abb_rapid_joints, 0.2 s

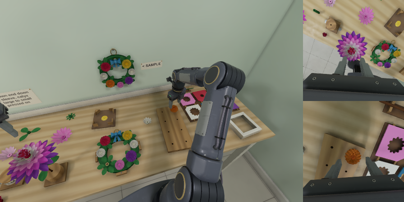R joints 32 39 8 77 -27 58 -22, 503 -454 82, 0 0 -100, 17 -99 0, 67. L joints -20 13 -17 80 -16 88 15, 447 267 343, 0 0 -100, 20 -98 0, 36. Torso joints 507. Base. Camera 44 -38 722, 62 -33 -72, -47 -88 0
T_ROB_R: MoveAbsJ [31.7,38.7,8.2,76.8,-27.2,58.4,-22.0], vmax, fine, tool0;
T_ROB_R: g_MoveTo 67.3;
T_ROB_L: MoveAbsJ [-20.1,13.5,-17.3,79.9,-15.9,88.5,15.3], vmax, fine, tool0;
T_ROB_L: g_MoveTo 35.8;
Set_torso [506.8];
Set_base [0.0,0.0,0.0];

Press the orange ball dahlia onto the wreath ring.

T_ROB_R: MoveAbsJ [32.0,40.6,7.6,77.8,-27.8,55.4,-21.4], vmax, fine, tool0;
